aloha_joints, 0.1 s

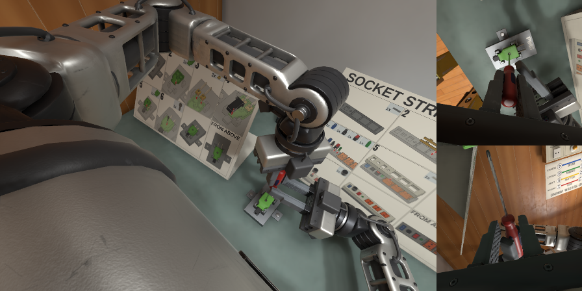R joints 19 8 -42 74 -60 74 -100, 324 106 923, -32 93 16, -95 -33 0, 26. L joints 80 41 -93 127 -101 87 143, 321 114 951, -1 0 -100, 84 -55 0, 17. Torso joints 465. Base. Head 46 53. Camera 92 53 1330, 42 43 -80, 72 -70 0
[1.403, 0.708, -1.616, 2.211, -1.759, 1.520, 2.502, 0.16, 0.331, 0.146, -0.733, 1.287, -1.040, 1.289, -1.747, 0.24, 0.465, 0.000, 0.000, 0.000, 0.798, 0.920]

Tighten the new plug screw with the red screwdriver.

[1.391, 0.707, -1.627, 2.211, -1.782, 1.510, 2.495, 0.00, 0.333, 0.139, -0.732, 1.248, -1.037, 1.305, -1.777, 0.24, 0.465, 0.000, 0.000, 0.000, 0.798, 0.920]
